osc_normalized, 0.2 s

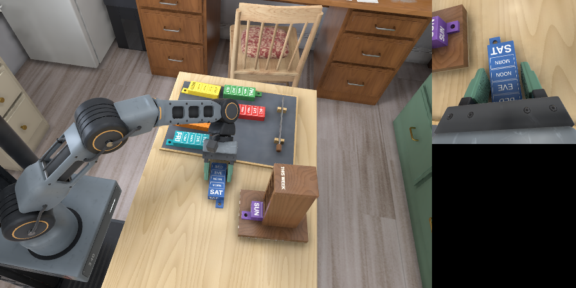R 512 207 25, 6 -78 -62, -100 -8 0, 54. Base. Camera 567 -211 809, -8 56 -83, 99 17 1

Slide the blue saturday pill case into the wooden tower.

[0.003, -0.003, 0.167, 0.001, -0.001, 0.045, -0.15, 0.000, 0.000, 0.000]
